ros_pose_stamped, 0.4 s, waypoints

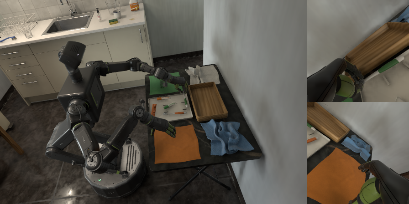R 495 -287 125, 0 0 -100, 100 0 0, 96, tips 15 -12 123, 21 106 124, 4 106 125, -13 107 122, -28 104 102. L 643 136 52, 21 1 -98, -98 -6 -21, 6, tips 15 -37 124, 24 -57 126, 6 -58 125, -10 -43 56, -22 -42 51. Base. Camera 576 -1039 1029, -10 74 -66, 99 0 -15
right_pose: {position: {x: 0.4948, y: -0.2866, z: 0.1247}, orientation: {x: -0.707, y: -0.707, z: 0.000, w: 0.001}}
right_gripper: {position: 0.0960}
right_thumb: {thumb_x: 0.0149, thumb_y: -0.0120, thumb_z: 0.1231}
right_index: {index_x: 0.0211, index_y: 0.1056, index_z: 0.1242}
right_middle: {middle_x: 0.0039, middle_y: 0.1063, middle_z: 0.1253}
right_ring: {ring_x: -0.0126, ring_y: 0.1067, ring_z: 0.1216}
right_little: {little_x: -0.0282, little_y: 0.1043, little_z: 0.1022}
left_pose: {position: {x: 0.6433, y: 0.1358, z: 0.0515}, orientation: {x: -0.724, y: 0.682, z: -0.072, w: 0.077}}
left_gripper: {position: 0.0055}
left_thumb: {thumb_x: 0.0148, thumb_y: -0.0370, thumb_z: 0.1240}
left_index: {index_x: 0.0243, index_y: -0.0574, index_z: 0.1259}
left_middle: {middle_x: 0.0059, middle_y: -0.0577, middle_z: 0.1249}
left_ring: {ring_x: -0.0101, ring_y: -0.0433, ring_z: 0.0556}
left_little: {little_x: -0.0219, little_y: -0.0418, little_z: 0.0507}
base: {forward: 0.0000, left: 0.0000, turn_left: 0.000}

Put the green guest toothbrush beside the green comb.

right_pose: {position: {x: 0.4948, y: -0.2862, z: 0.1250}, orientation: {x: -0.707, y: -0.707, z: 0.000, w: 0.001}}
left_pose: {position: {x: 0.5649, y: 0.2684, z: 0.0683}, orientation: {x: -0.709, y: 0.697, z: -0.071, w: 0.075}}
left_gripper: {position: 0.0000}
left_thumb: {thumb_x: 0.0160, thumb_y: -0.0477, thumb_z: 0.1205}
left_index: {index_x: 0.0223, index_y: -0.0503, index_z: 0.1229}
left_middle: {middle_x: 0.0054, middle_y: -0.0521, middle_z: 0.1233}
left_ring: {ring_x: -0.0104, ring_y: -0.0427, ring_z: 0.0558}
left_little: {little_x: -0.0212, little_y: -0.0410, little_z: 0.0512}
